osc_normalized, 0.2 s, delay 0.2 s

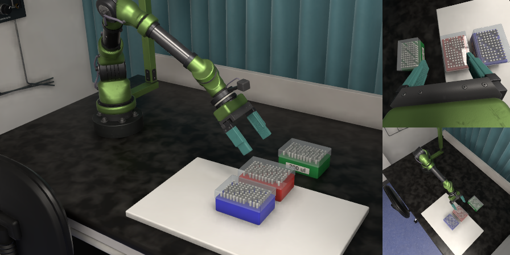R 572 -68 130, 68 2 -73, 3 -100 0, 94. Camera 1152 -1085 729, -55 71 -43, 80 59 -4

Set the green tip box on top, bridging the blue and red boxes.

[0.018, 0.199, 0.007, 0.006, -0.046, -0.012, -1.00]
